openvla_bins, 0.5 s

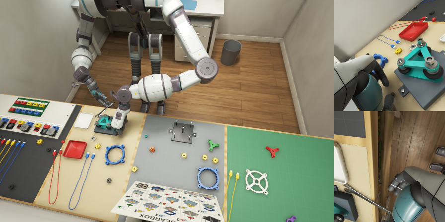R -419 -65 1211, 79 53 -30, 0 49 87, 84, tips 21 6 153, 30 110 154, 6 110 155. L -275 110 1076, 5 52 85, 36 -81 47, 11, tips 24 -36 133, 26 -81 135, 9 -54 93. Base. Camera 984, -4 -52 -85

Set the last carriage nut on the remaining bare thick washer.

128 128 128 128 128 128 181 128 128 128 128 128 128 128 128 128 129 134 139 130 130 133 25 128 128 128 128 128 128 128 128 128 128 128 128
